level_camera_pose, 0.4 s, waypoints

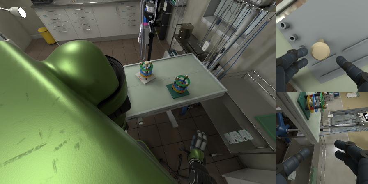R 341 615 105, 46 17 87, 8 -99 15, 49, tips 0 -34 145, 12 33 146, -12 33 146. L -265 676 477, -1 100 -1, 34 2 94, 56, tips 0 37 146, 12 -36 147, -12 -36 146. Base. Head 52 57. Camera 812, 0 83 55, 100 0 0
R585654276546517587508401515049t500500500i500500500m500500500 L434669369499600499534502594056t500500500i500500500m500500500 B500500500 E500500

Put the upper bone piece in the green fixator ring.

L433677369500600498535502594056
